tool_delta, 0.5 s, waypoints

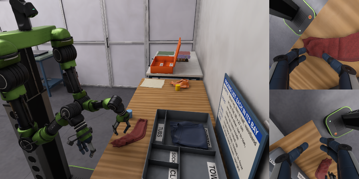R -269 657 667, 0 100 0, -79 0 62, 30, tips 0 -24 145, 12 23 147, -12 23 146. L -131 763 954, -20 98 -9, 89 22 40, 42, tips 0 30 145, 12 -29 147, -12 -29 146. Base. Camera 849, -2 42 91, 100 5 0

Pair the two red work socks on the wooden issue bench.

R500500500t500500500i500501500m500501500 L499478509431500501499i500499500m500500500 B500500500
